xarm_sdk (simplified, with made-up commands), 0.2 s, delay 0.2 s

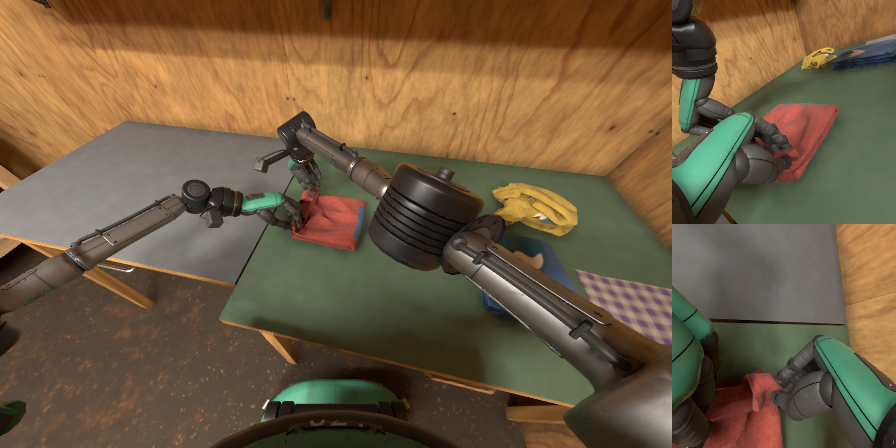R 643 76 849, -8 -36 -93, 82 51 -26, 0, tips 15 32 124, 22 48 125, 3 46 125, -13 47 122, -28 48 109. L 504 115 840, -10 -47 -88, -55 76 -35, 3, tips 14 -49 122, 21 -65 126, 4 -69 124, -12 -62 122, -28 -64 109. Base. Head 0 43. Camera 136 0 1293, 64 0 -77, 0 -100 0
right.set_servo_cartesian([642.5, 75.6, 849.2, -164.2, 14.7, 126.2])
right.set_gripper_position(1)
right.move_thumb(15.3, 32.0, 124.2)
right.move_index(21.6, 48.1, 125.0)
right.move_middle(2.5, 46.1, 124.7)
right.move_ring(-13.0, 46.7, 121.9)
right.move_little(-27.7, 48.4, 109.2)
left.set_servo_cartesian([503.9, 114.7, 840.1, -158.5, -19.3, -151.8])
left.set_gripper_position(26)
left.move_thumb(14.3, -49.0, 122.4)
left.move_index(21.2, -64.5, 126.2)
left.move_middle(3.7, -69.3, 124.0)
left.move_ring(-12.3, -61.8, 121.8)
left.move_little(-27.9, -63.9, 109.3)
base.move(0.0, 0.0, 0.0)
head.move(-0.1, 42.9)

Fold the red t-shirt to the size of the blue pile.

right.set_servo_cartesian([643.4, 81.7, 847.9, -166.7, 12.2, 125.6])
right.set_gripper_position(57)
right.move_thumb(15.2, 31.2, 123.3)
right.move_index(21.0, 60.7, 125.5)
right.move_middle(3.2, 63.4, 126.3)
right.move_ring(-14.0, 67.2, 123.9)
right.move_little(-28.8, 65.9, 109.8)
left.set_servo_cartesian([504.6, 121.4, 838.6, -161.6, -17.1, -150.8])
left.set_gripper_position(82)
left.move_thumb(15.3, -33.8, 123.4)
left.move_index(21.2, -64.0, 124.6)
left.move_middle(3.7, -67.8, 125.1)
left.move_ring(-12.3, -68.0, 121.8)
left.move_little(-27.9, -70.1, 109.3)
base.move(0.0, 0.2, 0.0)
head.move(-0.2, 43.0)
